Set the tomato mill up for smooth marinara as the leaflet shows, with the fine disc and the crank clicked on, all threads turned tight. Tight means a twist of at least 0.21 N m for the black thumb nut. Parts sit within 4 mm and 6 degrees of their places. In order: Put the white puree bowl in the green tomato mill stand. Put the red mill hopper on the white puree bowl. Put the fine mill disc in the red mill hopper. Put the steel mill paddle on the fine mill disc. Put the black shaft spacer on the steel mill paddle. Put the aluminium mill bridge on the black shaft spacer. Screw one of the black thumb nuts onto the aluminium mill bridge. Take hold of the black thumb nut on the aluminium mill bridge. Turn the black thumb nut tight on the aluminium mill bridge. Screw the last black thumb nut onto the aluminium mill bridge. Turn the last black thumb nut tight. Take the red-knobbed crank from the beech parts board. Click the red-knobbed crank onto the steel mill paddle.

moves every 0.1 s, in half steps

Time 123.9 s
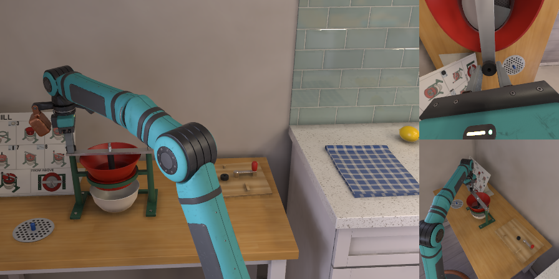C526 R386674578500600500512500401030

R502498498502650500500
R502498498502650502500
R502498499503650501500
R502498499503650501500
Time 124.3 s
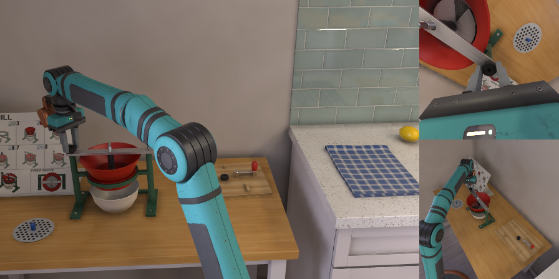C526 R386674578500600500434500425030

R501498499501650501500
R501498498502650501500
R503498499502648501500
R502498498502648500500
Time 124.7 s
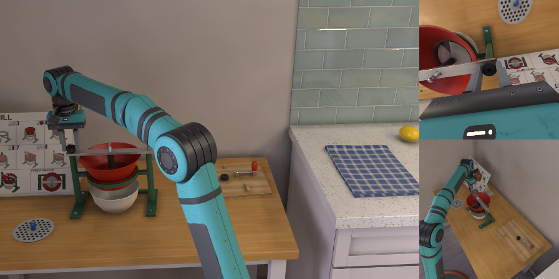C526 R386674578500600500400500499030

R502498500500650500500
R502498500500648500500
R502498499500632500500
R502498499501610502500
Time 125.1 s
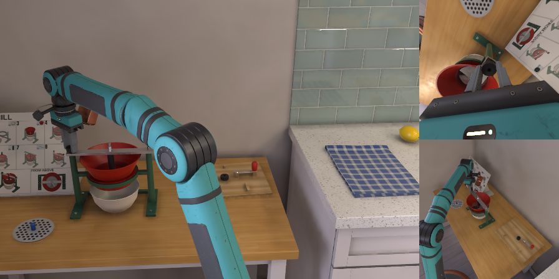C526 R386674578500600500431500572030

R501496499501572501500
hold
R503496499
hold
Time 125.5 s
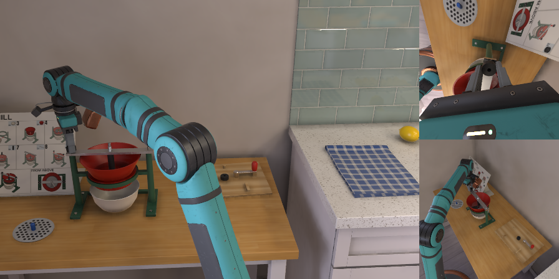C526 R386674578500600500456500590030

hold
R503496499502546501500
R503496499502592501500
R503496499502632501500
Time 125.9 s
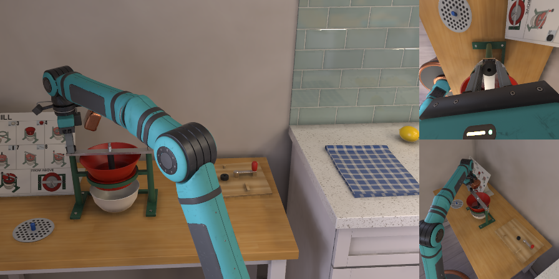C526 R386674578500600500483500599030

R502496499502636501500
R502496498502600500500
R502496498502556502500
hold
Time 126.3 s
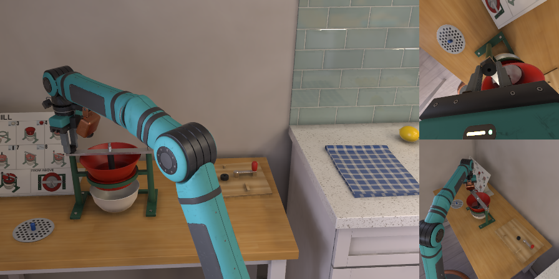C526 R386674578500600500536500593030

hold
R504496499
R504496499500500500500
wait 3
R504496499500454500510
R504496499500408500500
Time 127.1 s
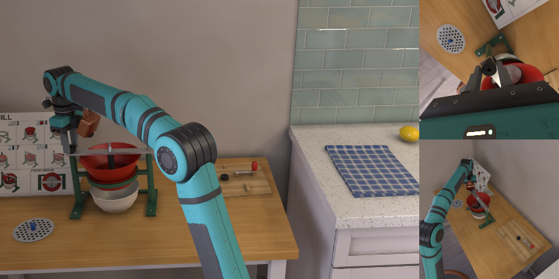C526 R386674578500600500527500596040

R502496499500368500500
R502498498502356500500
R500498498502352500500
R502498498500350500500
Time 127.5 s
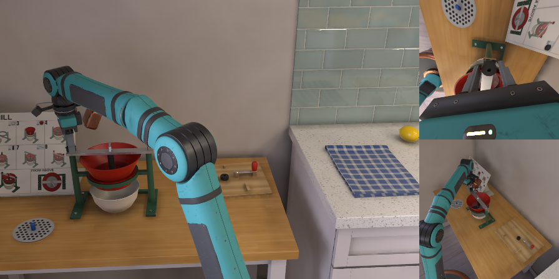C526 R386674578500600501450499587040

R503496499501350498500
R503498500501352498500
R503496497500352500500
R502496496500352500500
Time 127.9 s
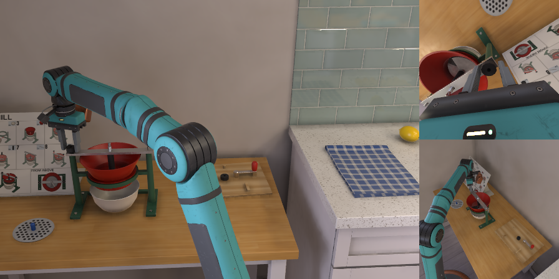C526 R386674578500600500402500521040

R504496499500350500500
R502498500500358500500
R502496498500398500500
R503496499500444500500
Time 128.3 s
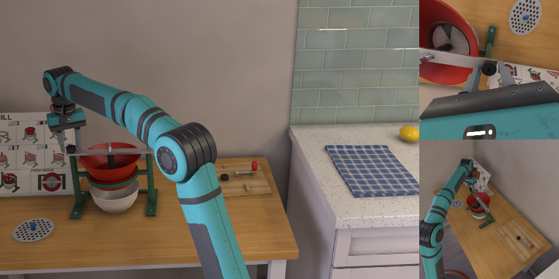C526 R386674578500600500412501452040

hold
hold
hold
hold
R501498498500542500485
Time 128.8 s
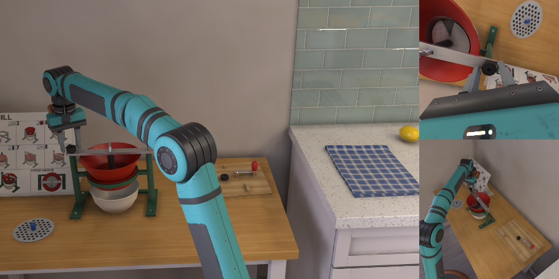C526 R386674578500600501415501448040

R501498498500586500500
R503498499500624500500
R503498499501636503500
R502498498502640502492
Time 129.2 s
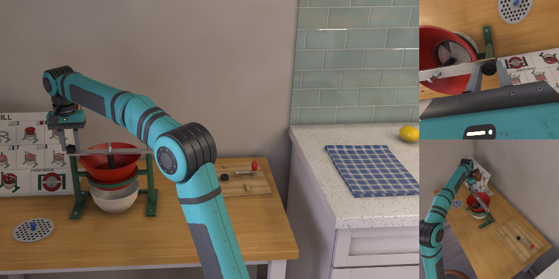C526 R386674578500600500400500499032

R502498498500632502500
R502498498500596500500
R501498497500556500500
R502498499500522500490
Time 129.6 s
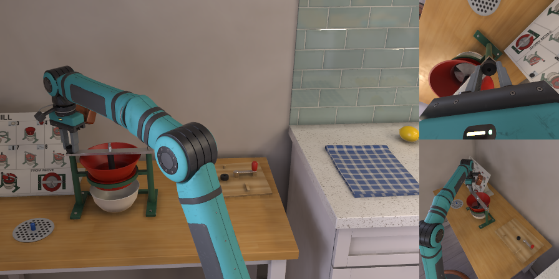C526 R386674578500600501417500555031

hold
hold
R502496499500502500515
hold
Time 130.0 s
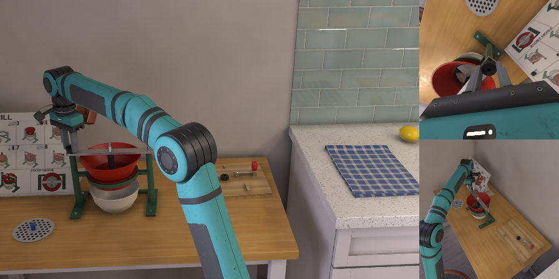C526 R386674578500600500418500557031

hold
R503496498
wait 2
R503484498
R504470499
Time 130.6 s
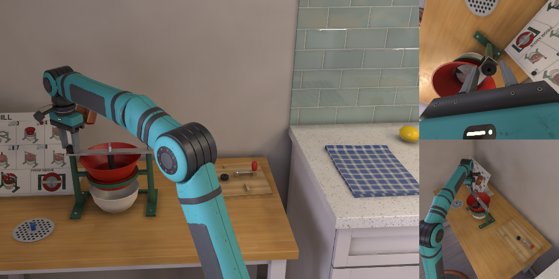C526 R386673578500600500419500558046

R511448502500498500500
R523432505500494500500
R556432514500482500500
R590440525500470500500
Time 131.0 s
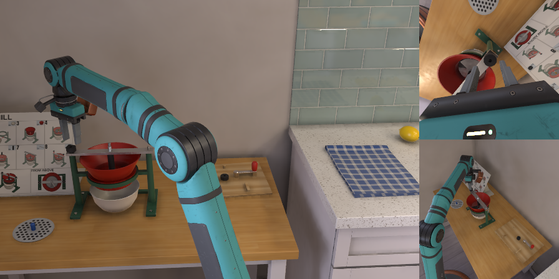C526 R389665579500600500417500555046

R619462534500458500500
R633480539500452500500
R639498540500446500500
R640510541500442500504
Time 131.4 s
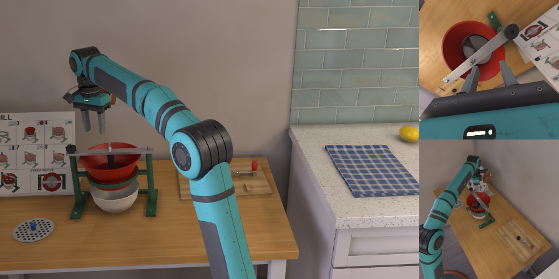C526 R406660584500600500407500537046

R640520542500438500500
R639528540500436500500
R638534540502432500500
R637540540502430500500
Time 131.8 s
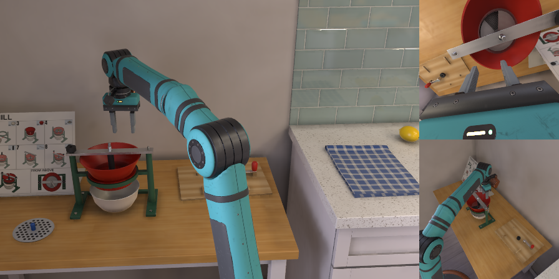C526 R430665592499600500400499498050

R635546538502428500500
R632550540500428500500
R631556539500426498500
R628560538501426498500
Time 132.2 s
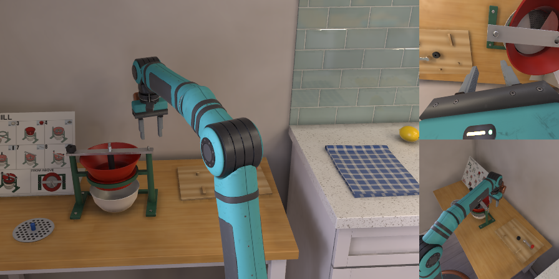C526 R449672598499600500407499464050

R626564537501426498500
R625566536500428500500
R623570535500430500500
R622574535500432500500
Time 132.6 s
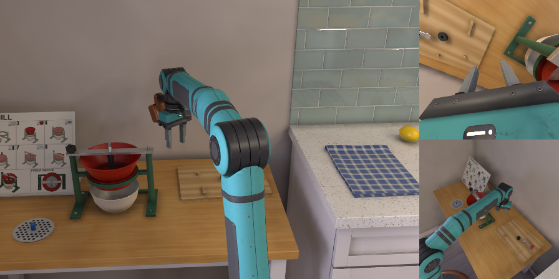C526 R472684605499600500433499426050

R620576534501434499500
R618578534502436499500
R615580535502440499500
R613582533500444500500
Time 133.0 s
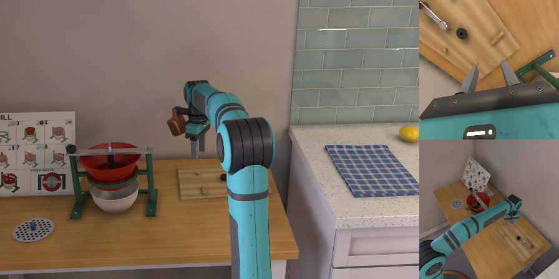C526 R489695610500600500459500409050

R608580533500450500500
R601574530502458499500
R583562524501470498500
R562546516502482498500
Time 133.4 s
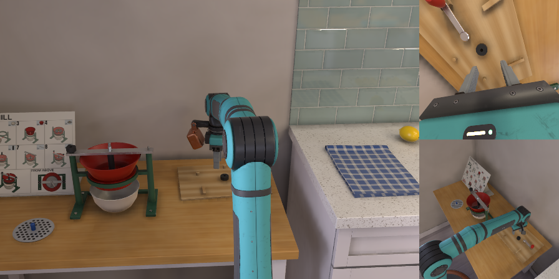C526 R508710616499600500488500401050

R540528511500490498500
R523516506
R512508503
hold
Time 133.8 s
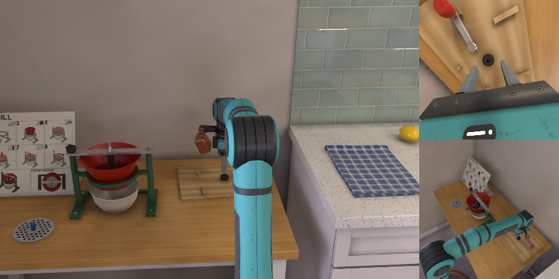C526 R513714618500600500492500400050

R502500498
hold
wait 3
R496498498
hold
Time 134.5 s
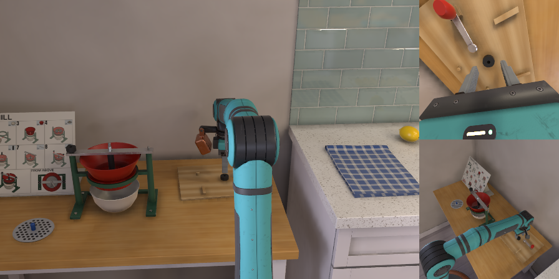C526 R513714618500600500492500400050

hold
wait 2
R500506498
R500516498
R500534500
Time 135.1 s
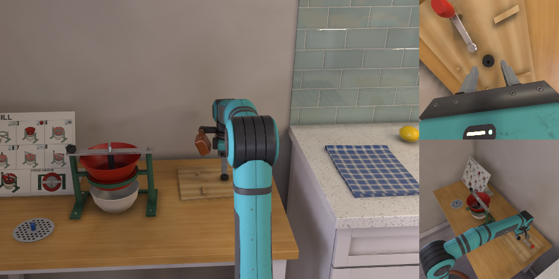C526 R513715618500600500492500400050

R500546500
R500548500
R500540500
R500528498
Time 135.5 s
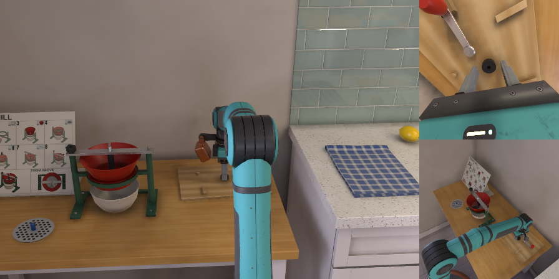C526 R513723618500600499492499400050

R500516498502500500500
hold
hold
hold
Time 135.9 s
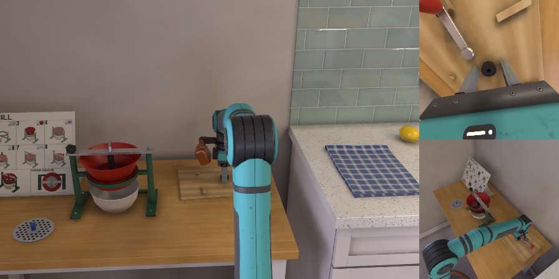C526 R513725618500600500492500400050

R500498498500500500460
R500498498500500500460
R500498498500500500460
R500498498500500500469
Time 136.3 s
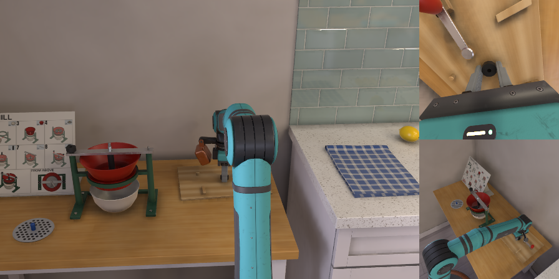C526 R513725618500600500492500400031

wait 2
R498486500
R498470498
R494444494500494500500
R485422489500484500500
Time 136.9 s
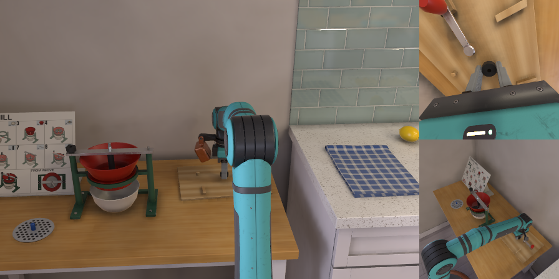C526 R512721618500600500494500400031

R466402480500466500500
R446390469500448500500
R430386458500430500500
R417388450500420500500
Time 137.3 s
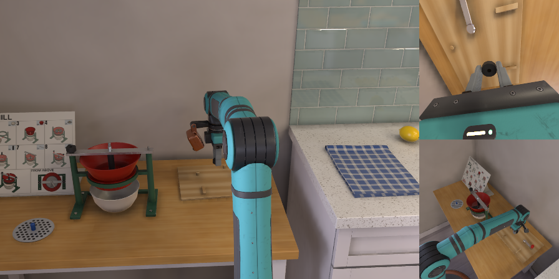C526 R504704613500600500523500403031

R412394448500410500500
R408398446500406500500
R404402445500400500500
R402404442499398502500
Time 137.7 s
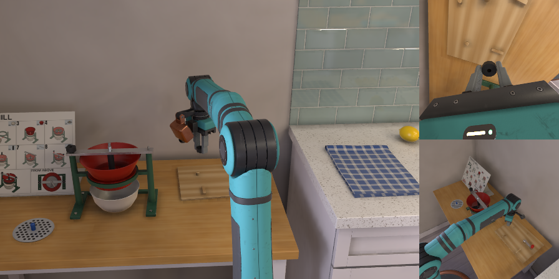C526 R491689606501600501564500423031

R399408440499398502500
R397412440499400501500
R395416438500402500500
R394420438500406500500
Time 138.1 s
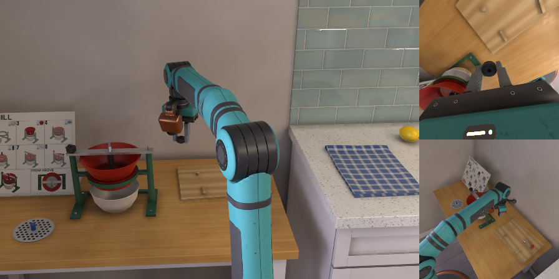C526 R472673595500600501597500476031

R391428437500410500500
R389436435498418500500
R397458440500434500500
R409478446500450500500
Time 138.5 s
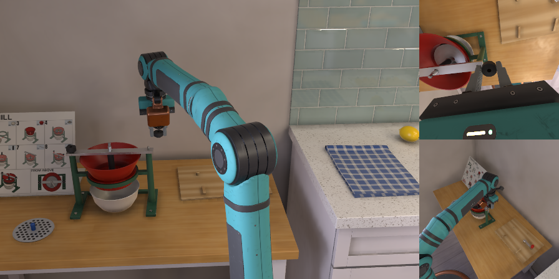C526 R457665586500600500599500516031

R437508461500470502500
R465526475
R486530490
R497524495
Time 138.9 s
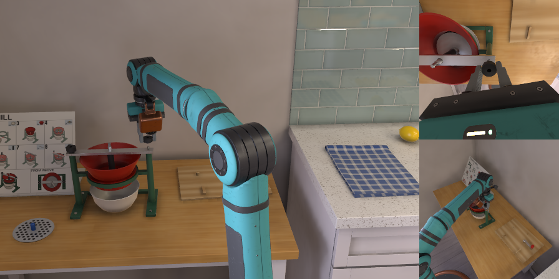C526 R448668582500600500596500529031

R501512498500500500500
hold
hold
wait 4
R504498499
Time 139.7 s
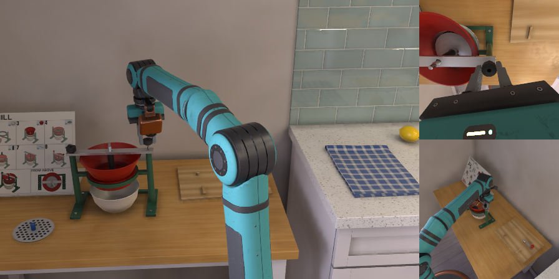C526 R448669582500600500596500529031

hold
hold
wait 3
R501502498
R501506498
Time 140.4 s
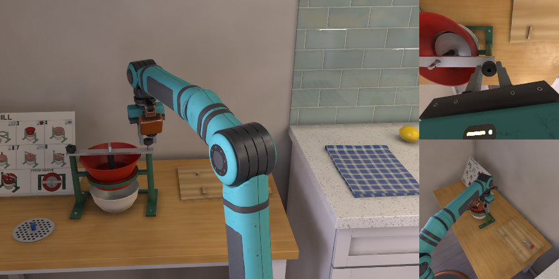C526 R448669582500600500596500529031

R501510498
R502510499
R502510499
R502510499
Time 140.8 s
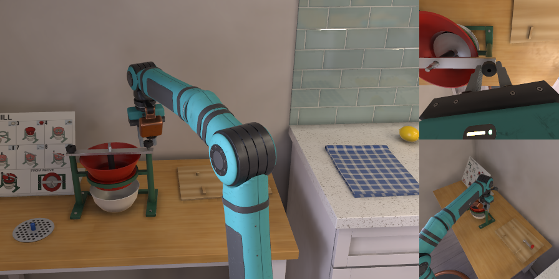C526 R448672582500600500596500529031

R501508498
R501506498
hold
R502500499
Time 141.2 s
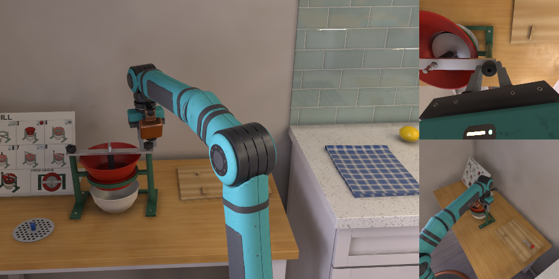C526 R448673582500600500596500529031

hold
hold
R502500499500546500500
R502500499500592500500
R502500499500634500500
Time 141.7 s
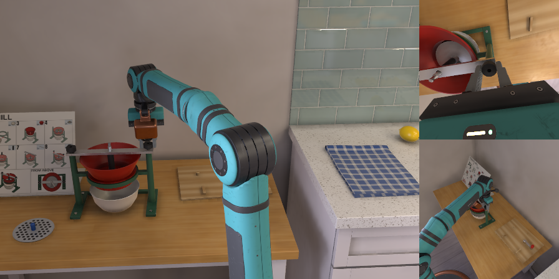C526 R448673582500600500600500502031

R502500498500646500500
R502500498500650500500
R501500498500650500500
R502500499500652500500
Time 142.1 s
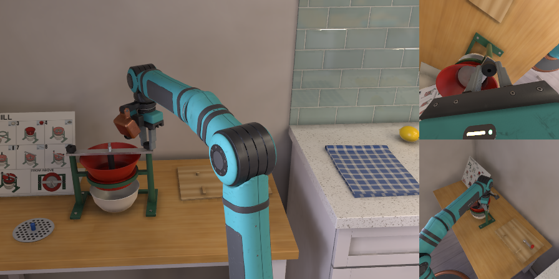C526 R448673582500600500569500428031

R502500499501652502500
R501500498502652501500
R501500498500650500500
R500500500500650500500
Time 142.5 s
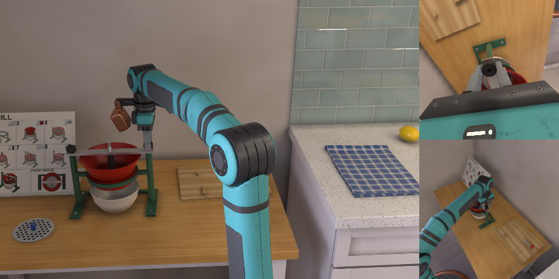C526 R449673581500600500492500400031

R500500500500650502500
R500500500500650502500
R500500500501650502500
R500500500501650502500
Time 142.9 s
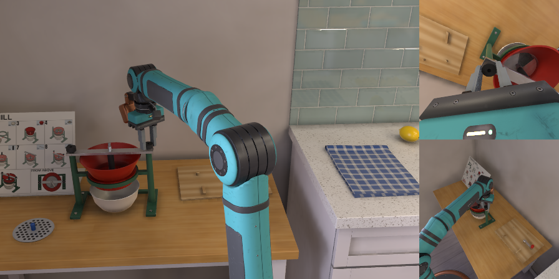C526 R448673581500600500421500439031

R500500500501652501500
R502500501502652501500
R502500501502652501500
R502500500502650500500
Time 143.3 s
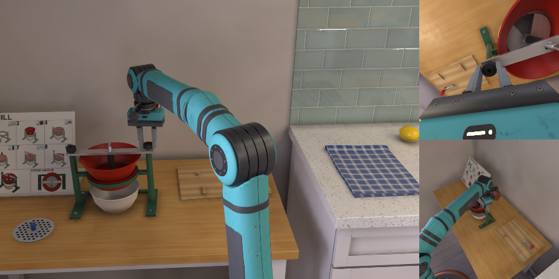C526 R448673581500600500402500518031

R502500500500650500500
R502500501500650500500
R503500501500650500500
R503500500500650500500
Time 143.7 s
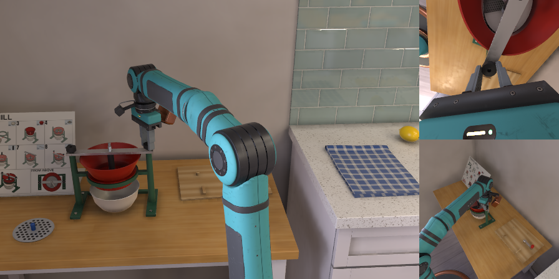C526 R448673581500600500447500585031

R503500500500650500500
R503500499500652500500
R502500500500652500500
R502500500500650500500
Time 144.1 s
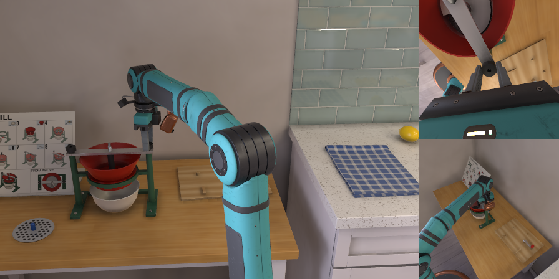C526 R448673582500600500528500596031

R504500499500634500500
R504500498500558500500
R503500498500468500510
R504500499500394500509
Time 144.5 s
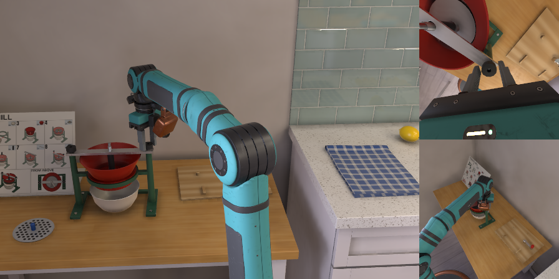C526 R448673582500600500552500585040

R502498499502362499500
R502496499502352499500
R501496498502350499500
R502498498500350500500
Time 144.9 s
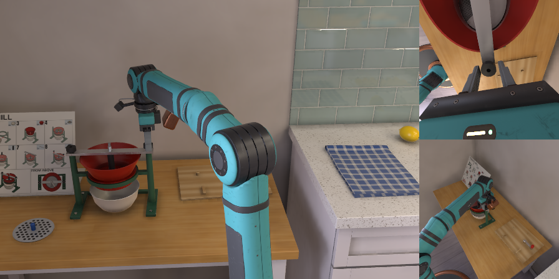C526 R448673582500600500484500599040

R502498498500350500500
R501498498500350500500
R501498498500350500500
R501496499500352500500
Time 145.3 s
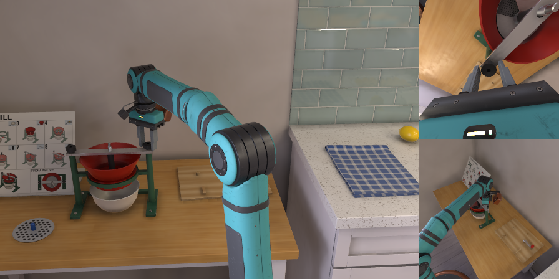C526 R448673582500600500411500545040

R502496499500352500500
R502496499501352502500
R502498498500350502500
R502498498500350502500
